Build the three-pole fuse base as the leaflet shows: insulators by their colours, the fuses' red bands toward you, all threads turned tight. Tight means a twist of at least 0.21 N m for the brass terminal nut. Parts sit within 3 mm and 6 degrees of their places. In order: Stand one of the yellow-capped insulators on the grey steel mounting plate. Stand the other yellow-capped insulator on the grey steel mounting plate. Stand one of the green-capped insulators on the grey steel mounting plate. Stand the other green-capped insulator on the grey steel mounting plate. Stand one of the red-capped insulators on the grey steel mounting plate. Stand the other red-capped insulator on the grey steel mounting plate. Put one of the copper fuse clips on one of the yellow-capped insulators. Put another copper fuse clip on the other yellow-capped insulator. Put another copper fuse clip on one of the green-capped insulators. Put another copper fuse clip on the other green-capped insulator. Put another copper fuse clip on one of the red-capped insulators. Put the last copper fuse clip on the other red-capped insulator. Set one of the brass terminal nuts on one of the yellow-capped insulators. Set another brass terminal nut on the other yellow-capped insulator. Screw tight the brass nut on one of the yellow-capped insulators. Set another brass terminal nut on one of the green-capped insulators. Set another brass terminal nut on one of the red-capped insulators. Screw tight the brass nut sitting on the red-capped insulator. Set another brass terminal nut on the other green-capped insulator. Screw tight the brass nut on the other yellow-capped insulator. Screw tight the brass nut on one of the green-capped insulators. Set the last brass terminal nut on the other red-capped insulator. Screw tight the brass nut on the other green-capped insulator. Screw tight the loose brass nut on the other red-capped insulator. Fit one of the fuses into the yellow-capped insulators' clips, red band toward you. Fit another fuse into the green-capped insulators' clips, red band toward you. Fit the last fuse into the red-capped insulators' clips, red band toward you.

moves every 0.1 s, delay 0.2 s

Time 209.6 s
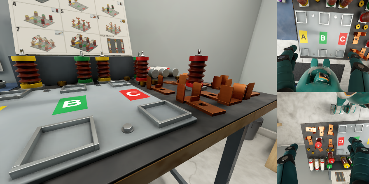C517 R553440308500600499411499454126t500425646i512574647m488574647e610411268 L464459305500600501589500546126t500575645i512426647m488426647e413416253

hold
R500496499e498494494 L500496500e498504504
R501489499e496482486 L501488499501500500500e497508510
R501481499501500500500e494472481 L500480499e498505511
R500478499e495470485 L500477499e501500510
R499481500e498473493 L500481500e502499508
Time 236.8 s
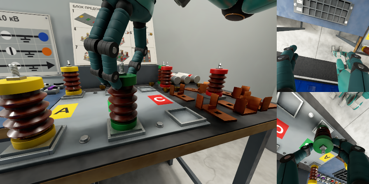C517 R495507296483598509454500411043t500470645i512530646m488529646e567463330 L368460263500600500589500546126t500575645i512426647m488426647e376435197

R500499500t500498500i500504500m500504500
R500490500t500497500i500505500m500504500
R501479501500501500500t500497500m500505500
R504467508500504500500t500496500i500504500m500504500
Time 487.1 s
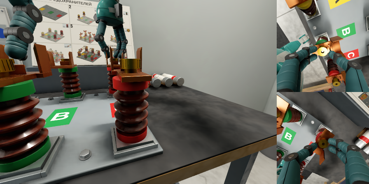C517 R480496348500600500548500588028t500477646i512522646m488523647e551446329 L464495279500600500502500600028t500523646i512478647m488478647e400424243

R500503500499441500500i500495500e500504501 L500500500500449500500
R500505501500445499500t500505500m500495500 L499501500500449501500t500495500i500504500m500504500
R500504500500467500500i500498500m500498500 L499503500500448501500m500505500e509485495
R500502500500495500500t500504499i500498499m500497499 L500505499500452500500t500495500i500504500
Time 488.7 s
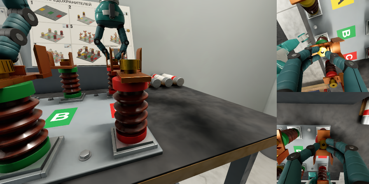C517 R479497348500600500593500537015t500484644i512515645m488516646e551446329 L464495279500600501514499599011t500513644i512484646m488486645e400424243

R500496500500442499500t500495500i500504500m500504500e500498500 L500504500500532500500t500503501i500499500m500499500
R500498500500442500500t500496501i500504501m500504501 L499503499500511500500t500509502i500496500m500496500
R501499500499441500500t500497501i500503501m500503500 Lt500512503i500493501m500493501
R501501500499444499500 Lt500513503m500493501
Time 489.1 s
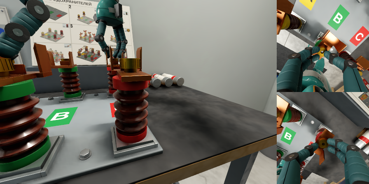C517 R479495348500600500548500588023t500479644i512519646m488520646e551445329 L465495279500600501566499575009t500511643i512485646m488485646e398428245

R500501500500465499500i500502500m500501500 L500502501t500514503
Lt500510501
Ri500501500 Lt500502500
Lt500498500i500499500
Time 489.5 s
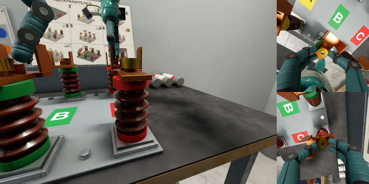C517 R480496348500600500485500599028t500477645i512522646m488522646e551447329 L464496279500600500566500575029t500525646i512478646m488478647e398428245

hold
hold
R500503501500475500500t500505500i500496500m500495500
R501506501500455500500
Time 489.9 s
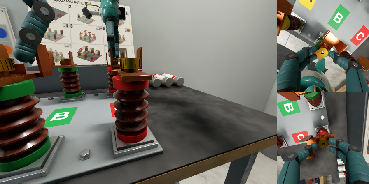C517 R480495348500600500485500599028t500477645i512522646m488523647e551447329 L464496279500600500566500575029t500524646i512478647m488478647e398428245

R501505500500469500500i500496500m500495500
R500502500500495500500t500504500i500496500m500495500
R499500500500525500500t500501500i500500501m500499500
R499501500500548500500t500504498i500498499m500498499e498495499
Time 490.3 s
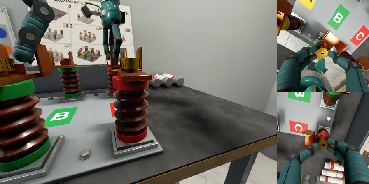C517 R480497348499600500447500585020t500481645i512519646m488518647e552449330 L464496279500600500566500575029t500524646i512477647m488478647e398428245

R499501500500557500500t500505498i500498499m500498499
R499501500500559501500t500507498i500496499m500496499
R500502500500560501500t500504499m500495499
R500501501501560501500e500493499
